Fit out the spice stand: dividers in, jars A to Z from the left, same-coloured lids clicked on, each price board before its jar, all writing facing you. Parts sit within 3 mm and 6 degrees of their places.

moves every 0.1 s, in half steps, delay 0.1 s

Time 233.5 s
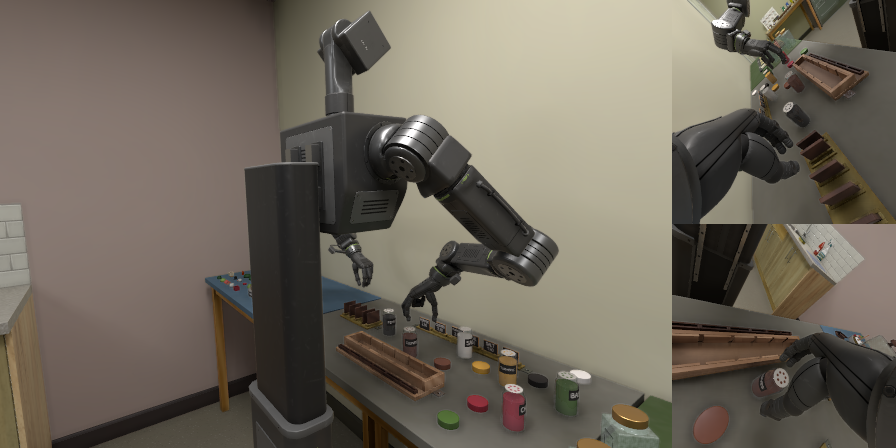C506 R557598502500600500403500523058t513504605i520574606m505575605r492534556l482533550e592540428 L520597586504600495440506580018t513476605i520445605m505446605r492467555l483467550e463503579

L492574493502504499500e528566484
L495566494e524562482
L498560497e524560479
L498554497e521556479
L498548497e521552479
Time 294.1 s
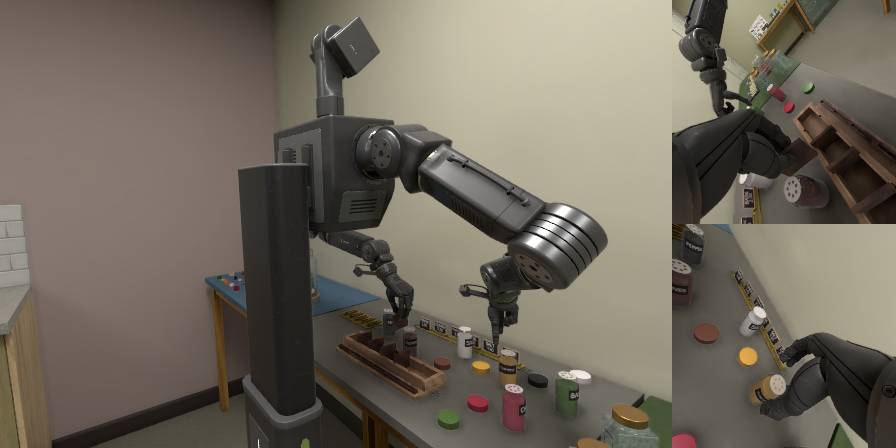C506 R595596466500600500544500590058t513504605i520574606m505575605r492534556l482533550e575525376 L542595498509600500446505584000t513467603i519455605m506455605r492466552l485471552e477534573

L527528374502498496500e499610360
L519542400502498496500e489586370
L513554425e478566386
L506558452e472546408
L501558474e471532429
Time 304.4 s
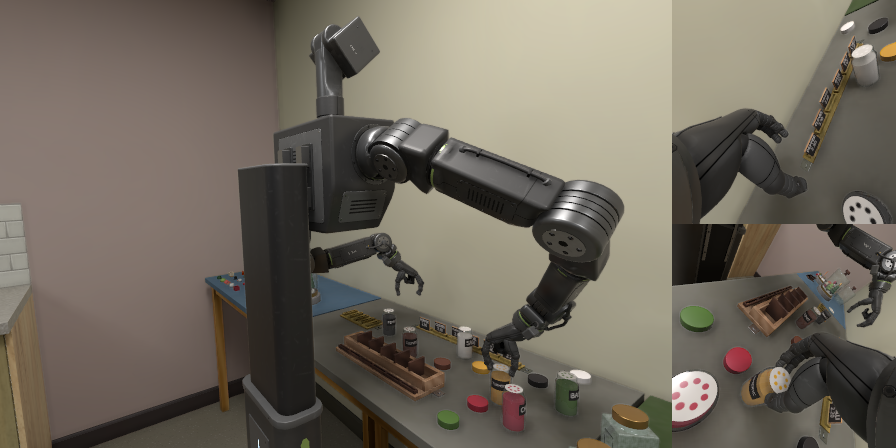C506 R591610451500600501435500576033t513514605i520560606m505560605r492534556l482533550e588517384 L559596559500600500400500493058t512496604i520426605m506426605r492466555l482468551e466560534

Rt503533489i498483495m499484494r500500497l501500498
Rt503533489i498482495m499484494l501500498
Rr500500498
Rm500484494r500500498l502498501
hold
hold
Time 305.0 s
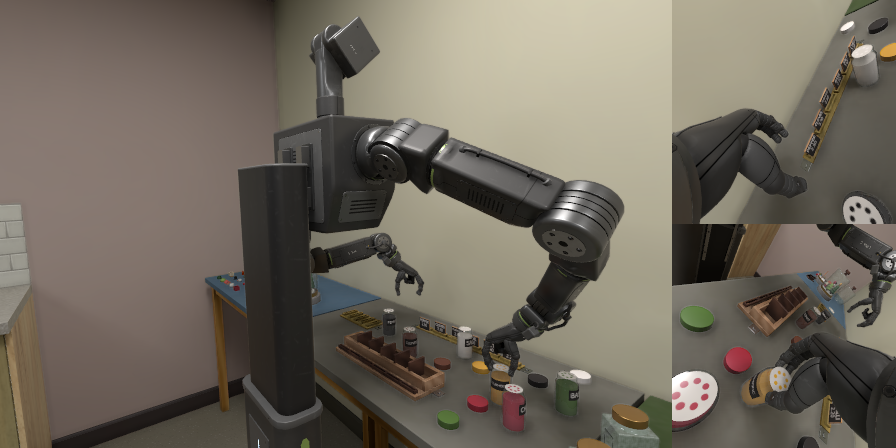C506 R591610451500600501435500576030t513516605i521558605m504558605r492533552l484531548e588517384 L559596559500600500400500493058t512496604i520426605m506426605r492466555l482468551e466560534

Rl501498503
hold
Rl502499503
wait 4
R497492500e506490501
R496482501
R485464507499504498500
R468446514499510498500
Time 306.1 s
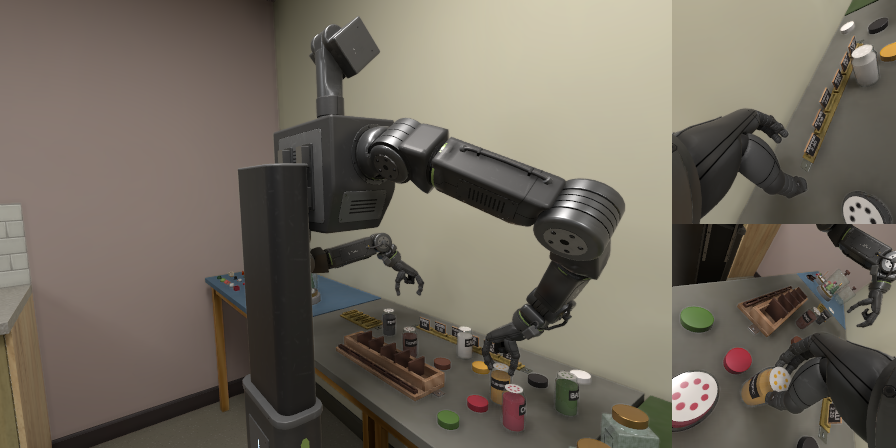C506 R591609451500600501435500576030t513516605i521558605m504558605r492534551l485529552e588516384 L559596559500600500400500493058t512496604i520426605m506426605r492466555l482468551e466560534

R438438527500520500500
R410436541500530500500
R389440552500536500500
R377442559501540502500
R373442562501540502500
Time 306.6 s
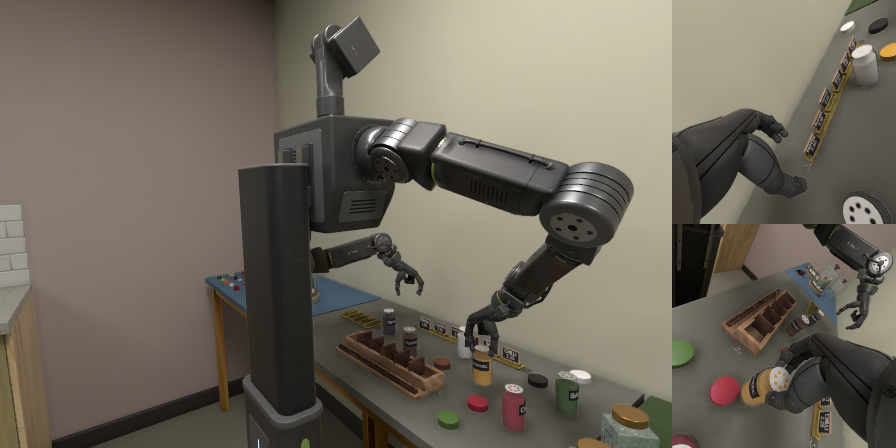C506 R582600455501600499444501583030t513515605i521558605m504558605r492534551l485529552e587511380 L559596558500600500400500493058t512496604i520426605m506426605r492466555l482468551e466560534

R373446562504540502500
R387460559503538500500
R402478553503536500500
R432502537503528500500
R461518522
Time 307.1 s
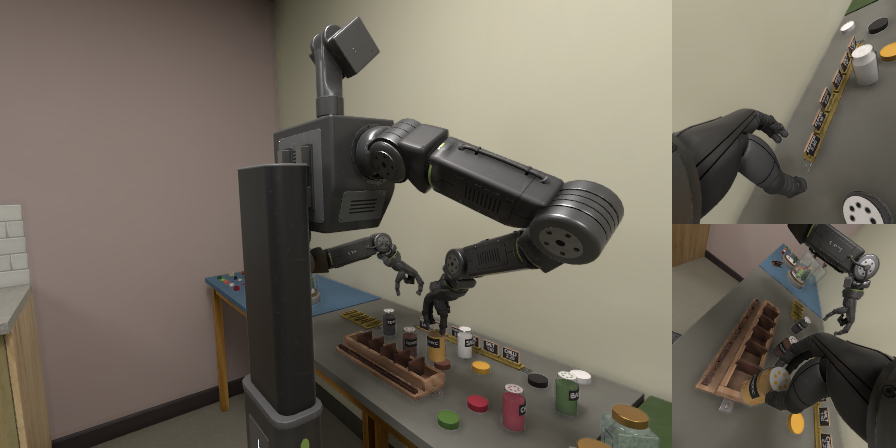C506 R556590468500600499468501595030t513516605i521558605m504558605r492534551l485529552e584519381 L559596559500600500400500493058t512496604i520426605m506426605r492466555l482468551e466560534

R482522509
hold
R496508501
hold
hold
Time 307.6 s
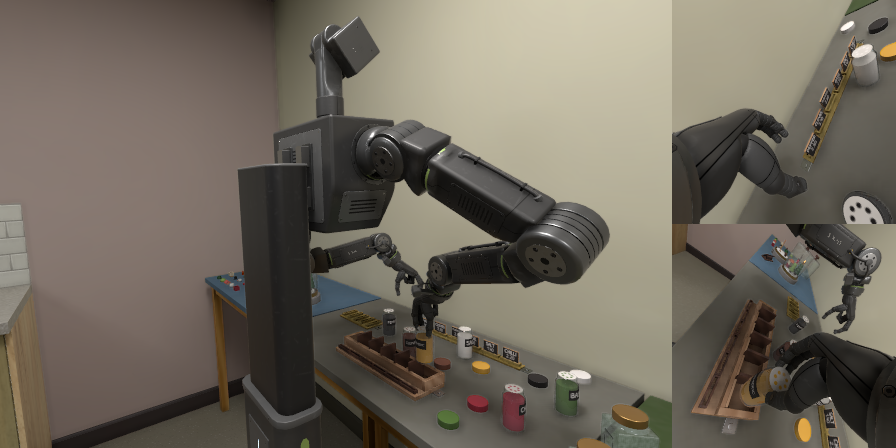C506 R551593471500600500475500597030t513516605i521558605m504558605r492534551l485529552e581525382 L559596559500600500400500493058t512496604i520426605m506426605r492466555l482468551e466560534

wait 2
R499500498500498500500
R498504501499496498500
R498508501
R498510501499496498500
R497512500
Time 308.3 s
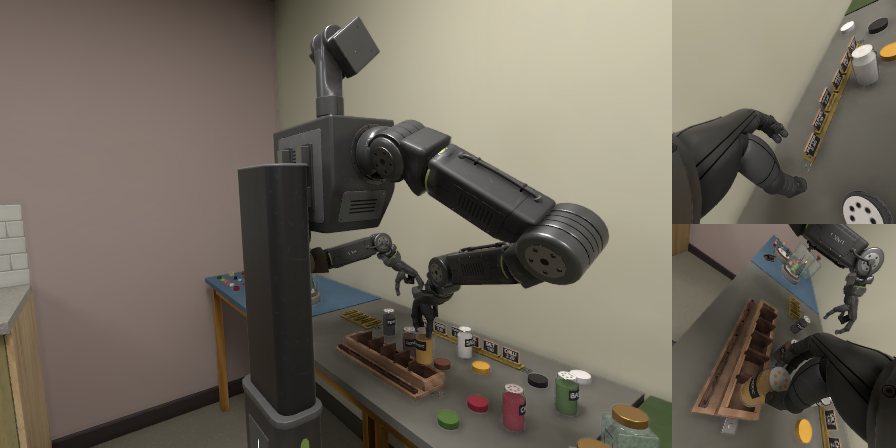C506 R551594471500600500474500597030t513516605i521558605m504558605r492534551l485529552e581525383 L559596559500600500400500493058t512496604i520426605m506426605r492466555l482468551e466560534

R497512500
R497512500
R497512500
R499514498
R499514498
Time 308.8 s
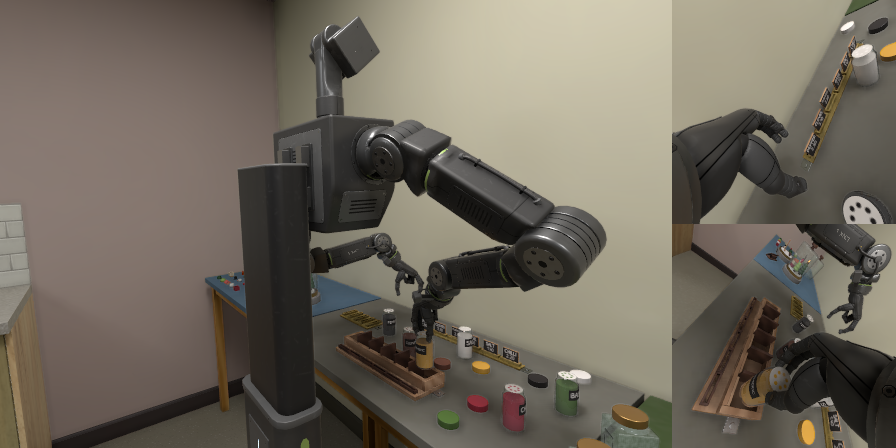C506 R551597471501600499473501596030t513516605i521558605m504558605r492534551l485529552e581526383 L559596559500600500400500493058t512496604i520426605m506426605r492466555l482468551e466560534

R499514498
R497512500
R497512500
R497512500
R497514500
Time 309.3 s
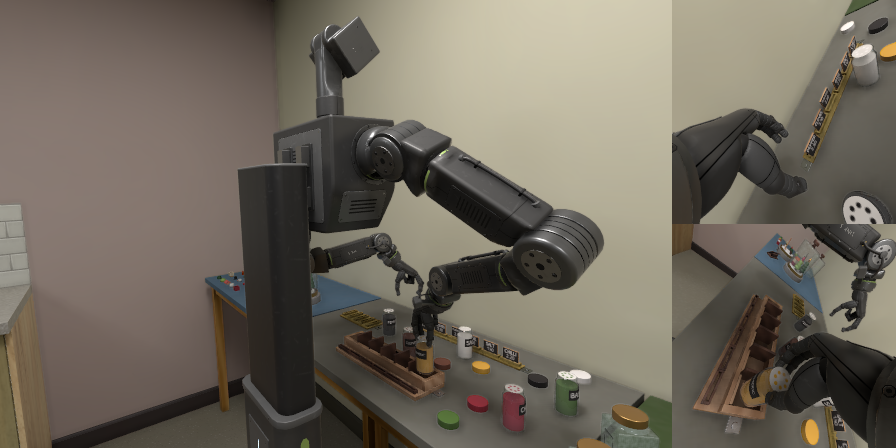C506 R551600471501600499473501596030t513516605i521558605m504558605r492534551l485529552e580527384 L559596559500600500400500493058t512496604i520426605m506426605r492466555l482468551e466560534

R498514501
R498514501
R498512501
R497512500
R499512498
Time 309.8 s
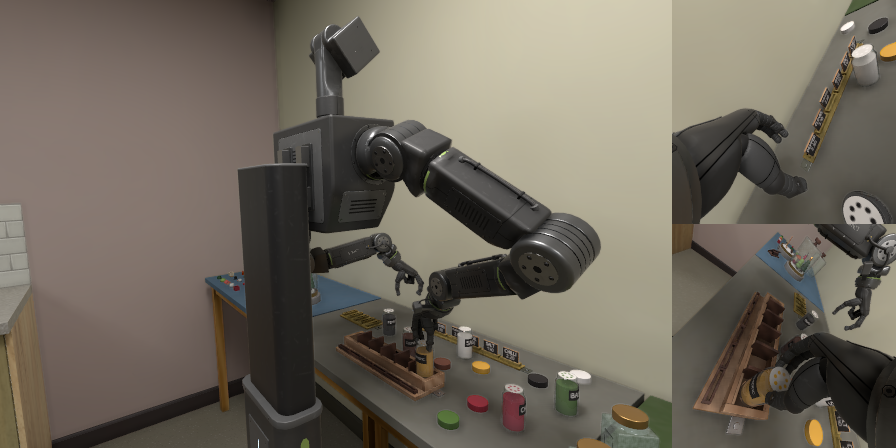C506 R551603471501600499473501596030t513516605i521558605m504558605r492534551l485529552e580529385 L559596559500600500400500493058t512496604i520426605m506426605r492466555l482468551e466560534

R499514498
R499512498
R497512500
R497512500
hold
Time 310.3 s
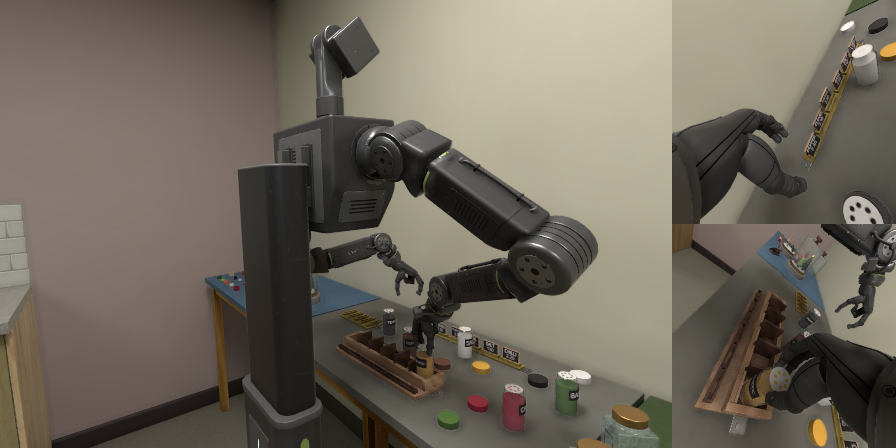C506 R551605471501600499473501596030t513516605i521558605m504558605r492534551l485529552e579530385 L559596559500600500400500493058t512496604i520426605m506426605r492466555l482468551e466560534

R497504500
hold
hold
R497500500t502525493i498487497m500488496l500499501 L485502494500506500500
R497502500t500509499i499495499m500496499l500499500 L467506487500514500500
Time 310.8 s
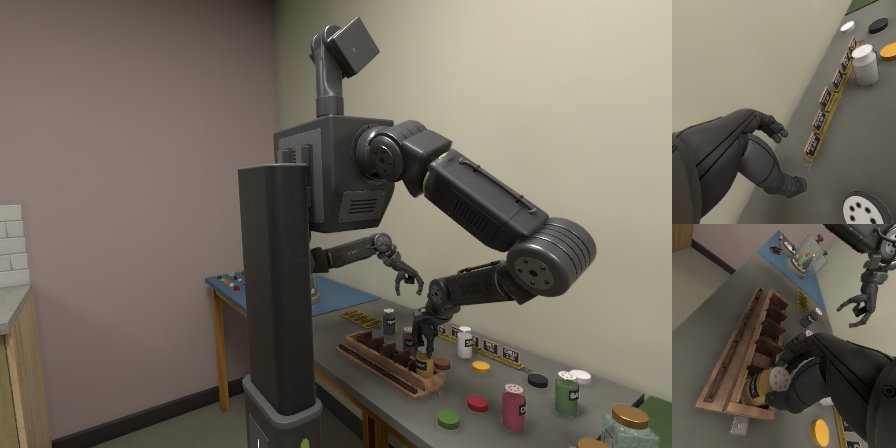C506 R551607471501600499473501596030t513515605i521558605m504558605r492534551l485529552e579531385 L559596559500600500400500493058t512496604i520426605m506426605r492466555l482468551e466560534

Rt500499500i500501500m500501500l500501500 L442510477500526500500
Rt500499500i500501500m500501500l500501499 L420516468502534499500
Rt500499500i500502500m500502500 L411522463500540500500
R499498498t500498500i500502500m500502500 L412528464500538500500
R499486498t500496500i500506500m500506500r500500501 L437532473499528498500
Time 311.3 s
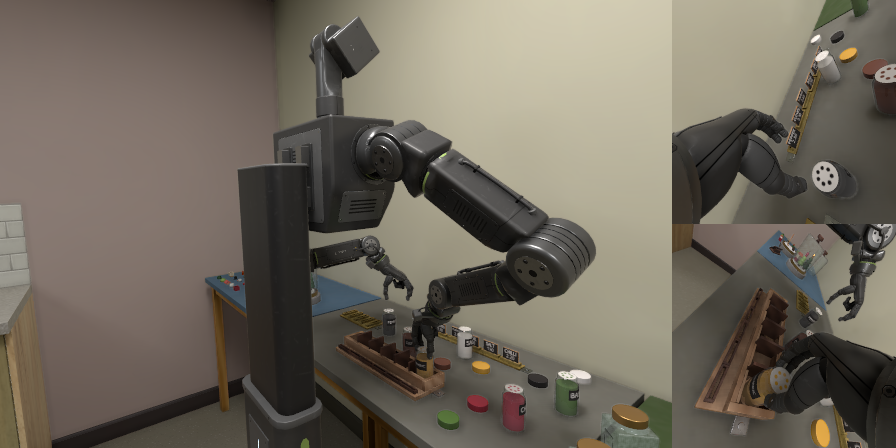C506 R551607471501600499473501596035t513513605i521561606m504561605r492534551l484529551e579531385 L547599554500600501401500512058t512496604i520426605m506426605r492466555l482468551e455558535

R503474500500498500500t500492500i500511500m500510500r500500502l500501500 L462534484e466486508
R524466509500486500500t500491500i500512500m501512500r500500503 L482528493498508501500e488494507
R551464517500470500500t500494500 L493516498
R584470524500446500500l500501500
R609476527498426501500r500500502 L500502500500500500500
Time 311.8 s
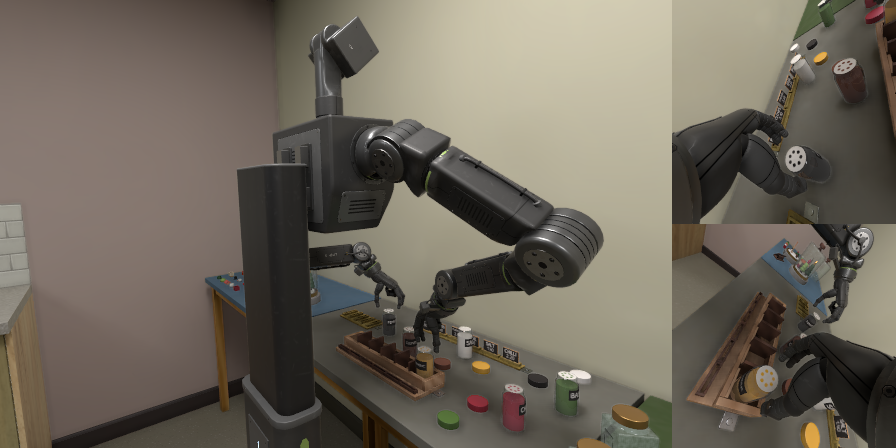C506 R555602472501600499464501593057t512504605i521574606m505573605r492534554l483530551e583527387 L540605551500600500402500522058t512496604i520426605m506426605r492466555l482468551e448555537

R615476522500410500500i499501500l500501500
R608474513501400502500t500501500l500501500
R579470495502398503500 L497498500
R550472479502400503500l500501500
R524484472502416503500
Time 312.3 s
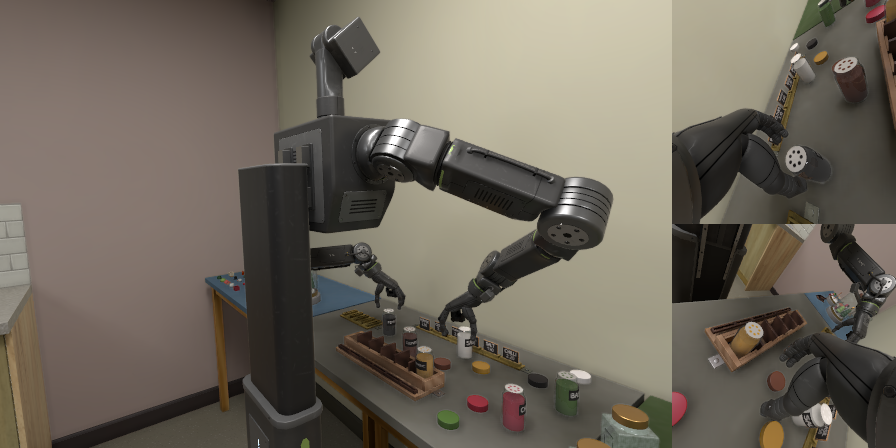C506 R575598474501600499417502556058t513504605i520575606m505574605r492534555l483531551e597516400 L540605551500600500402500522058t512496604i520426605m506426605r492466555l482468551e448556536

R508498471501436502500
R501506479500460500500l500501499
hold
hold
hold
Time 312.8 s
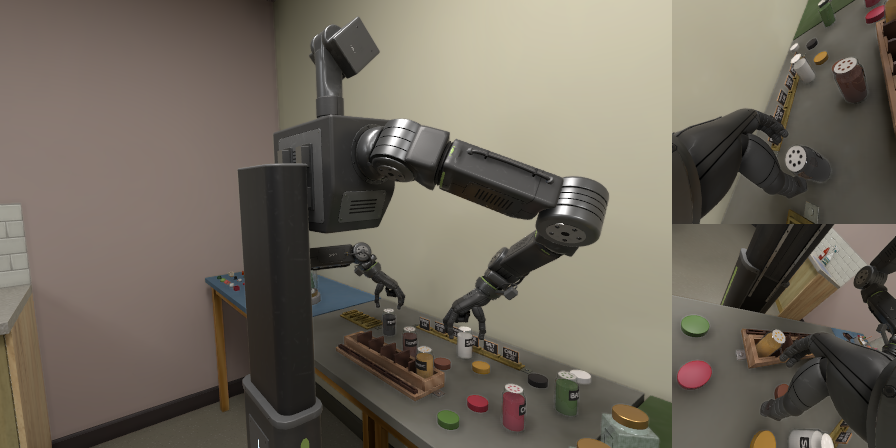C506 R578598470501600501403500523058t513504605i520575606m505574605r492534556l482533550e599516404 L540605551500600500402500522058t512496604i520426605m506426605r492466555l482468551e448555537

hold
L497510500t500496500i500502500m500502500
L497522500t500493500i500505500m500505500
L499528498i500505500
L499526498t500494500i500505500m500505500
L499518498t500495500i500505500m500505500
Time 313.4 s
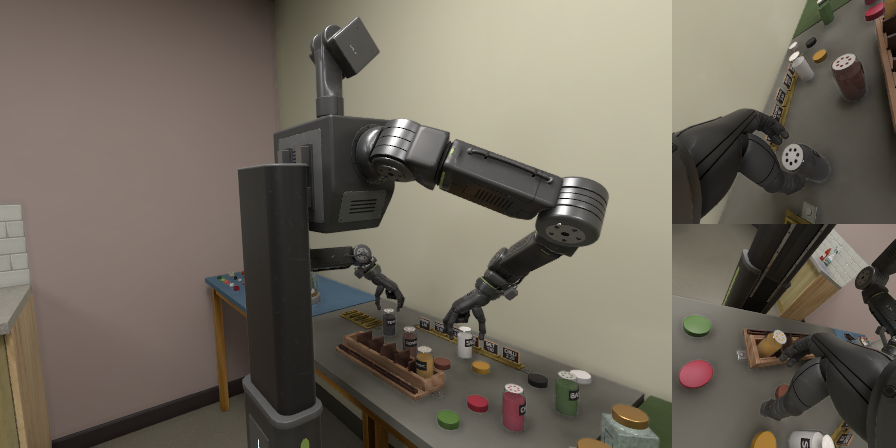C506 R578598470501600500403501523058t513504605i520575606m505574605r492534556l482533550e599516404 L540607551500600500402500522048t513491604i520429605m506430605r492466555l482468551e448556536

Li500505500m500505500
Lt500496500i500505500m500505500
Lt500497500i500505500m500505500
Lt500496500i500505500m500505500
Lt500500501i500505500m500505500
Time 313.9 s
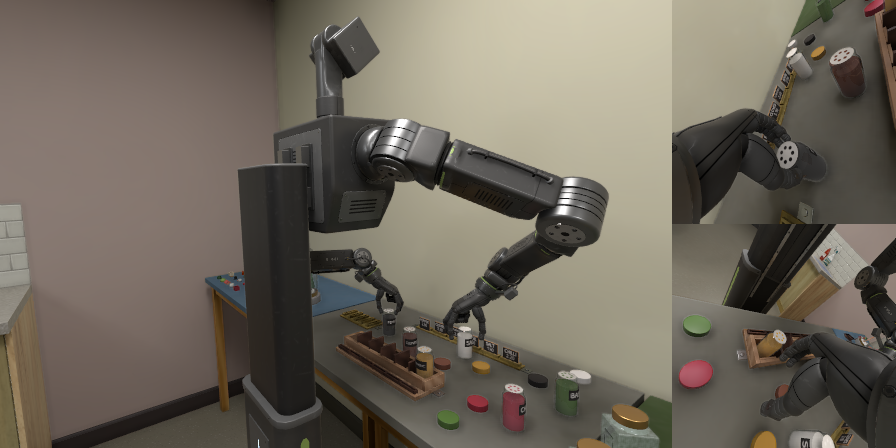C506 R578598470501600500403501523058t513504605i520575606m505574605r492534556l482533550e599516404 L540610551500600500402500522035t513485604i520437605m505437605r492466555l482468551e448556535

Lt500496500i500502500m500502500l500500499
Lt501482496i499507498m500507497r500500499l500500498
Lt503470491i499512497m499511496r499500497
Lt503468489i498515496m499514495l501500498
Lt504468488i498517495m499516494l501500498
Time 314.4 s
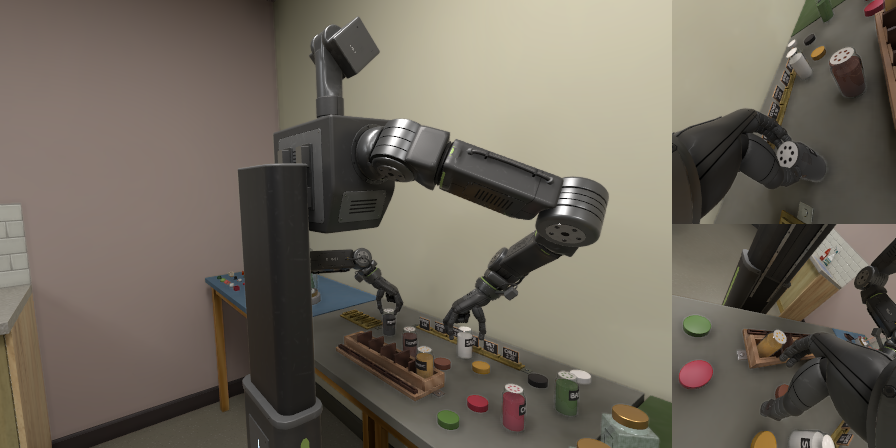C506 R578598470501600500403501523058t513504605i520575606m505574605r492534556l482533550e599516404 L540610551500600500402500522031t512482604i520439605m505439605r492466553l482468549e448556535

Lm500517494r500500498
Lr500500498l500500498
Lr500500498l500500498
Lt503469488r500500498l502502502
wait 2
Ll501501503
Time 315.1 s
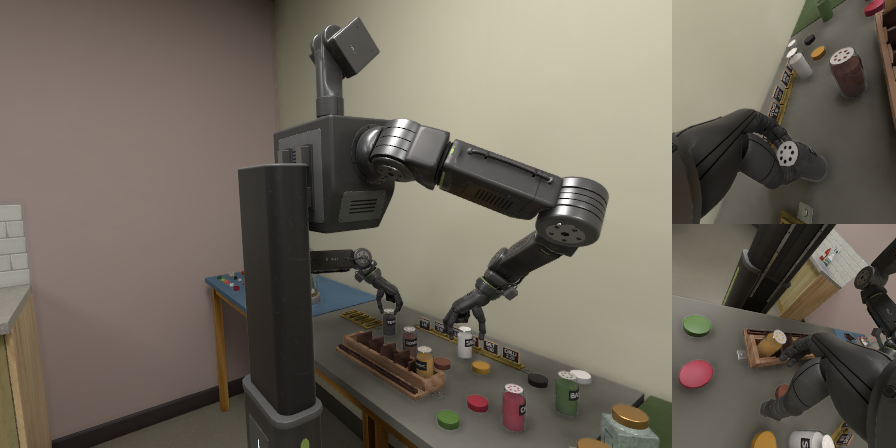C506 R578598470501600500403501523058t513504605i520575606m505574605r492534556l482533550e599516404 L540610551500600500402500522030t513482604i520439605m505439605r492466550l484469548e448556535

Ll501501503
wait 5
L497492500
L498480497500502500500
L496456485500510500500
L497434467500524500500
L494422429500550500500
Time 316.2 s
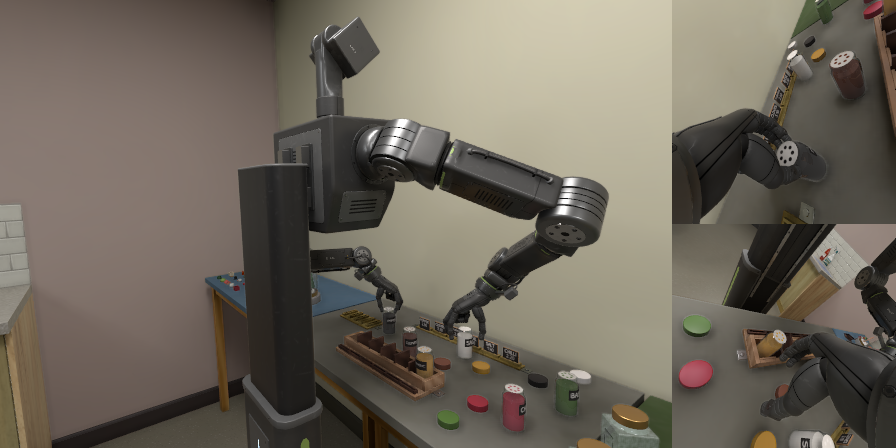C506 R578598470501600500403501523058t513504605i520575606m505574605r492534556l482533550e599516404 L540607550500600500403500523030t513482604i520439605m505439605r492466550l484471551e448556536

L493422392500576500500e507480555
L491430363500598500500e523470586
L489440347500610500500e550460608
L484450341498614501500e578458612
L481456341497614502500e607460600
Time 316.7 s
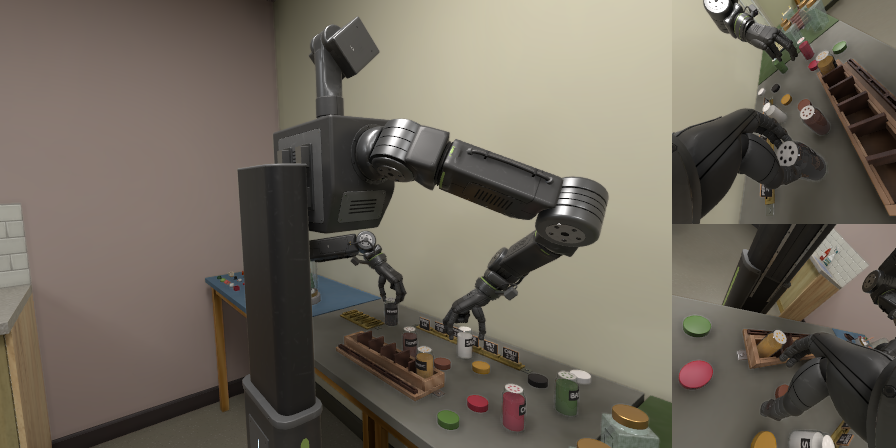C506 R577598470501600500403501523058t513504605i520575606m505574605r492534556l482533550e599516404 L540593531501600502425500566030t513482604i520439605m505439605r492466550l484471551e450552547

L480462346497610502500e628468575
L482472355497606502500e645476550
L484492374498592501500e639482527
L487514397498576501500e624484511
L490532432498552501500e590484506
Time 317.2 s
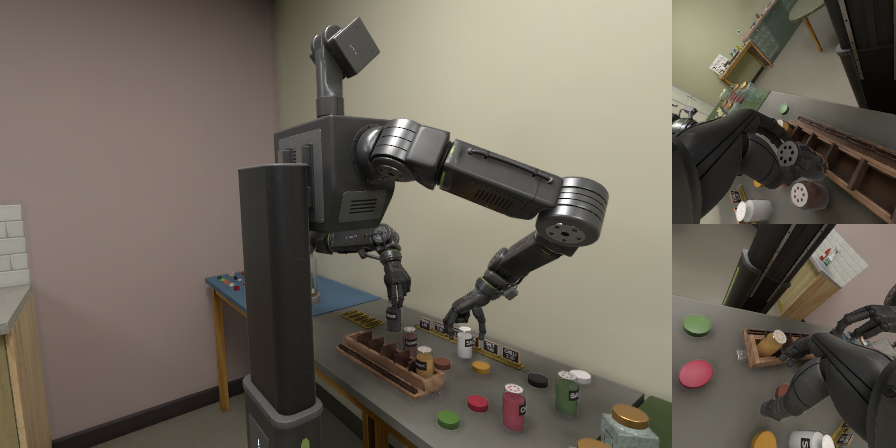C506 R578598470501600500403501523058t513504605i520575606m505574605r492534556l482533550e599516404 L538587501501600501487499599030t513482604i520439605m505439605r492466550l484471551e473546561

L494542462e560484507
L495534484e534484509
L496522495500504500500e520486510
Le512490509
hold
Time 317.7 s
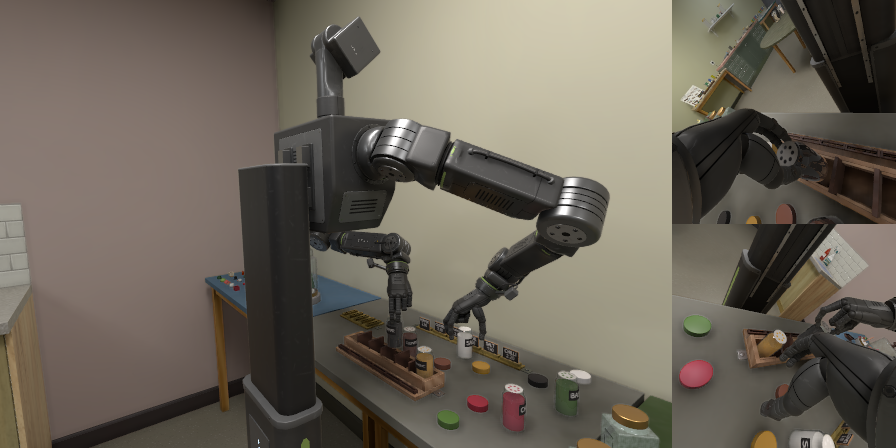C506 R578598470501600500403501523058t513504605i520575606m505574605r492534556l482533550e599516404 L537593492500600500510500600030t513482604i520439605m505439605r492466550l484471551e485543563

hold
L497498500
hold
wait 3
L498502501
L498504501499498498500
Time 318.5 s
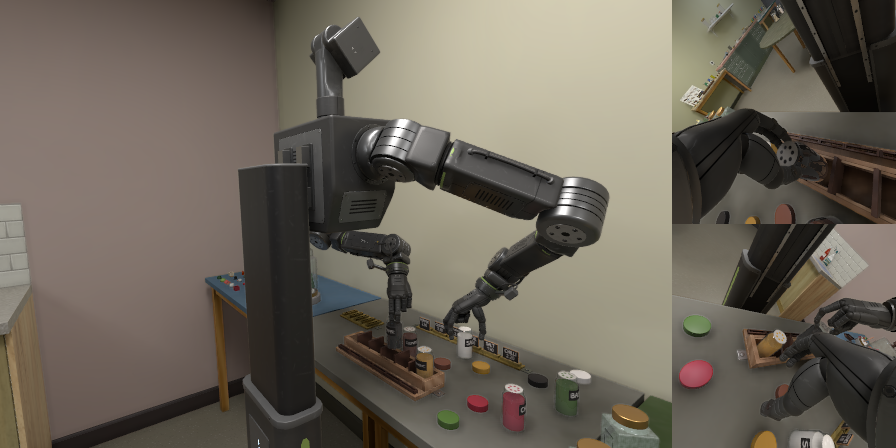C506 R578598470501600500403501523058t513504605i520575606m505574605r492534556l482533550e599516404 L536593493500600500510500600030t513482604i520439605m505439605r492466550l484471551e486543563

L498508501
L497512500
L497514500
L497514500
L497514500
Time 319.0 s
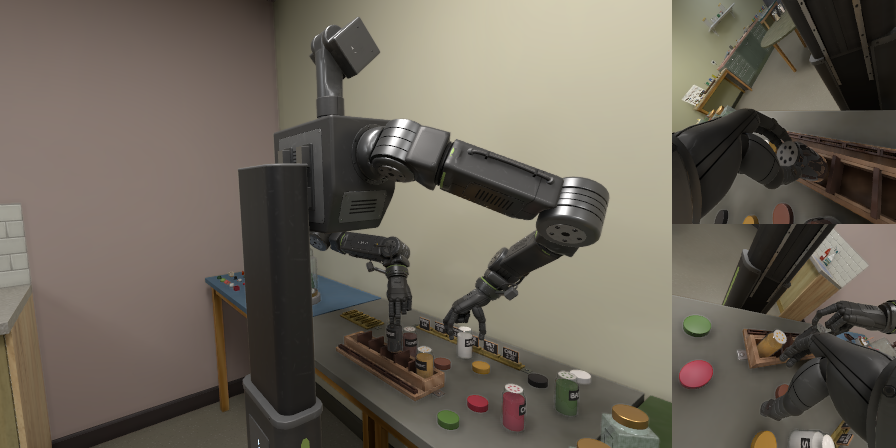C506 R578598470501600500403501523058t513504605i520575606m505574605r492534556l482533550e599516404 L536596493501600500509500600030t513482604i520439605m505439605r492466550l484471551e485543563

L497514500
L497514500
L497514500
L497514500
L497514500
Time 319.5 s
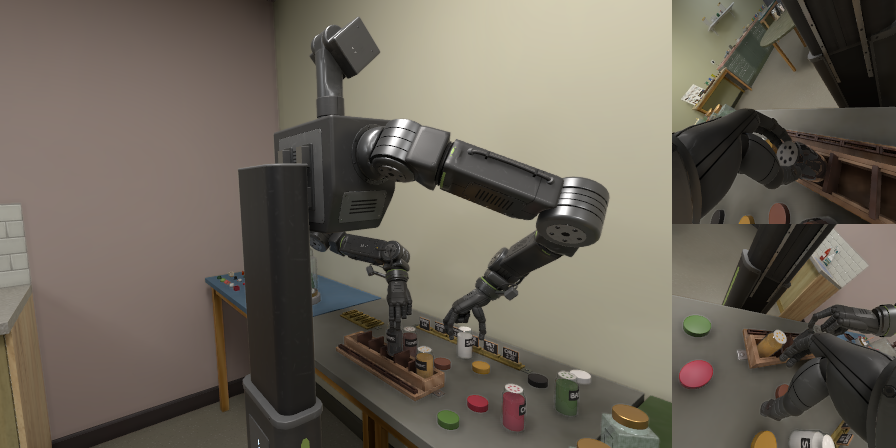C506 R578598470501600500403501523058t513504605i520575606m505574605r492534556l482533550e599516404 L537599493501600500509500600030t513482604i520439605m505439605r492466550l484471551e485544562

L497514500
L497514500
L497514500
L497514500
L499514498
